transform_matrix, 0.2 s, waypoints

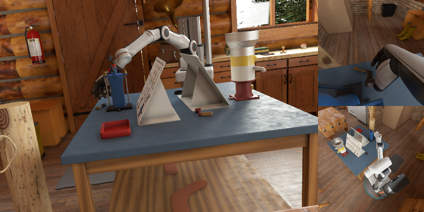R 820 -475 777, 53 4 -85, -23 -96 -18, 12, tips 25 43 155, 25 91 157, 9 62 106, -14 57 94, -30 56 85. Base. Camera 2369 185 1097, -95 -20 -23, -18 98 -11
matrix: 0.819 -0.231 0.526 0.820 -0.293 -0.955 0.036 -0.475 0.494 -0.184 -0.850 0.777; gripper: 0.012; thumb: 0.025 0.043 0.155; index: 0.025 0.091 0.157; middle: 0.009 0.062 0.106; ring: -0.014 0.057 0.094; little: -0.030 0.056 0.085
base: 0.000 0.000 0.000

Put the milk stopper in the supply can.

matrix: 0.806 -0.245 0.539 0.828 -0.305 -0.952 0.023 -0.472 0.507 -0.182 -0.842 0.770; thumb: 0.025 0.044 0.154; index: 0.024 0.091 0.157; middle: 0.008 0.062 0.106
